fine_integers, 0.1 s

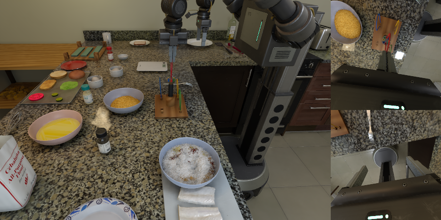R 376 -95 255, 0 0 -100, 0 -100 0, 110. L 579 221 266, -1 -11 -99, -100 3 1, 2. Camera 681 1016 559, -8 -81 -58, -100 9 1
37551,-9482,25460,31413,-16,-16,11000,57883,22071,26640,21244,-21990,1024,175

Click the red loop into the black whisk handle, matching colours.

37512,-9472,25455,31412,-8,-11,11000,57818,22015,26190,21245,-21990,1025,1776
